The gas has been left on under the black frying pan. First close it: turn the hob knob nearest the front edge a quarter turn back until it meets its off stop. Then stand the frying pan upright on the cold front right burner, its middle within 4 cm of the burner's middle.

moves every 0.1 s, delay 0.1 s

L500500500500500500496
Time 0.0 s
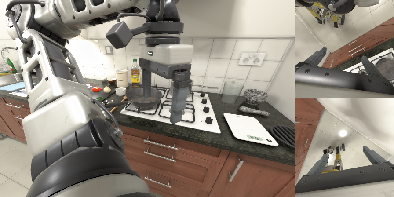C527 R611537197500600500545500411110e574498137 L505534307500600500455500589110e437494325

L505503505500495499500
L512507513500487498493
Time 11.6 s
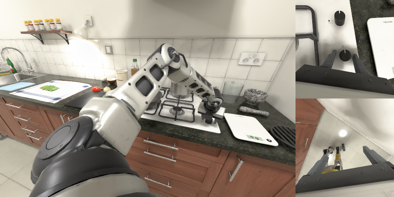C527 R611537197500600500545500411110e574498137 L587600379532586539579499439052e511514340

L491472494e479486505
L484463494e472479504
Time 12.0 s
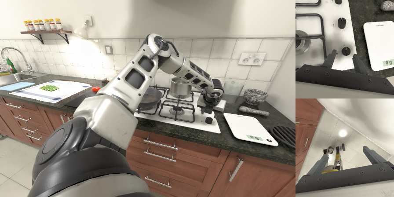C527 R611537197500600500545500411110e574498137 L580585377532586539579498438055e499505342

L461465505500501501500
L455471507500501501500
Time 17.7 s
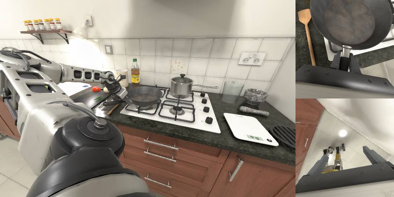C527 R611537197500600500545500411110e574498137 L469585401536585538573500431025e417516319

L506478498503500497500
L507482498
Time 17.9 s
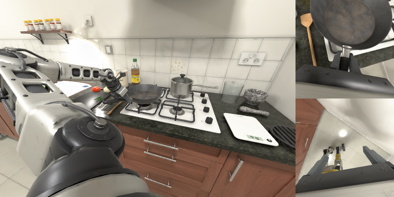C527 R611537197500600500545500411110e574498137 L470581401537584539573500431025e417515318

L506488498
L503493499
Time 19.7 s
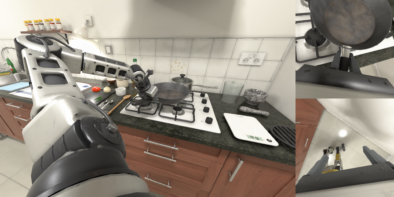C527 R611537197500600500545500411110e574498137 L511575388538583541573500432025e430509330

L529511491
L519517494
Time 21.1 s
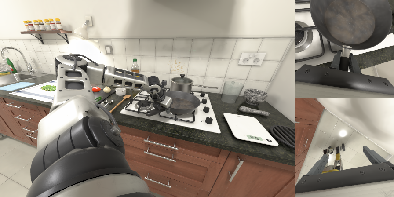C527 R611537197500600500545500411110e574498137 L525588383536585538573500431025e439521341

hold
hold
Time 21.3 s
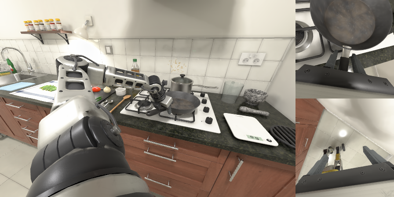C527 R611537197500600500545500411110e574498137 L525588383535586537573500431058e439521341

L500499500
L499492499
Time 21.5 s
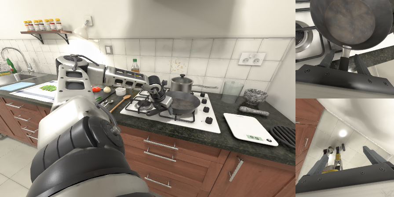C527 R611537197500600500545500411110e574498137 L525588383536586537573500431061e439521341

L497483497
L496473496
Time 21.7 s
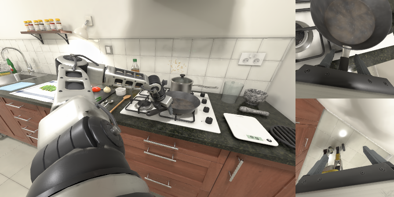C527 R611537197500600500545500411110e574498137 L525586383535586537573500431061e439521340

L496467495
L495462494500500500500
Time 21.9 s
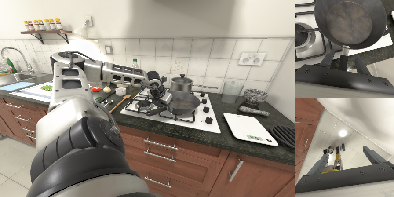C527 R611537197500600500545500411110e574498137 L524581382536586538573500431061e438518339

L494459493
L493460493
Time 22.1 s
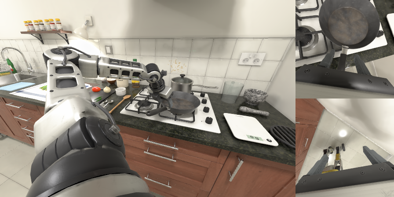C527 R611537197500600500545500411110e574498137 L523573381536585538573500431061e436515337

L494464494
L495469495
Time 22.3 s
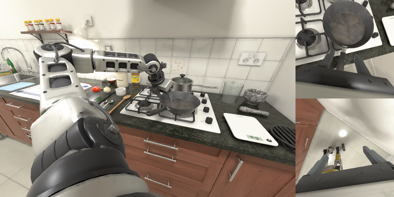C527 R611537197500600500545500411110e574498137 L521562379536585538573500431061e433511333

L496476496
L498487497
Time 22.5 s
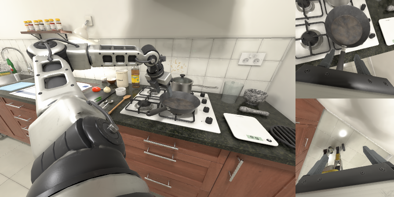C527 R611537197500600500545500411110e574498137 L520557378536586538573500431061e433511333

hold
hold
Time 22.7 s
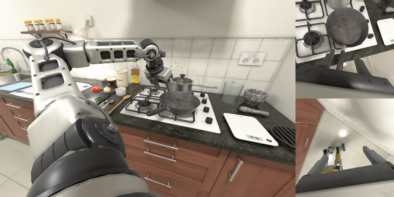C527 R611537197500600500545500411110e574498137 L519553377536585538573500431061e432510332

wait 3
L499500501
hold
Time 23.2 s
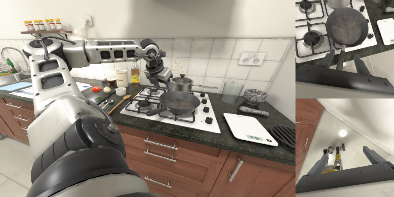C527 R611537197500600500545500411110e574498137 L519553377536586538573500431061e432510332

hold
hold
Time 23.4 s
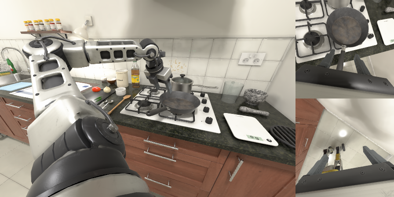C527 R611537197500600500545500411110e574498137 L519553377536586538573500431061e432510332

hold
hold
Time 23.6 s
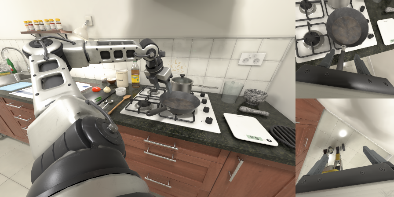C527 R611537197500600500545500411110e574498137 L519553377536586538573500431061e432510332

hold
hold
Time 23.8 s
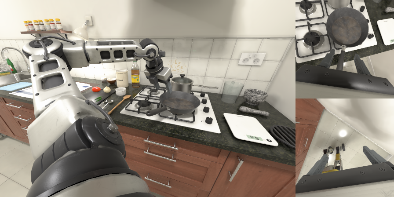C527 R611537197500600500545500411110e574498137 L519553377536586538573500431061e432510332

hold
hold
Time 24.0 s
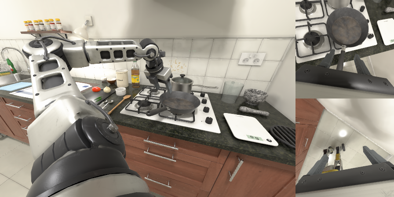C527 R611537197500600500545500411110e574498137 L519553377536586538573500431061e432510332

done
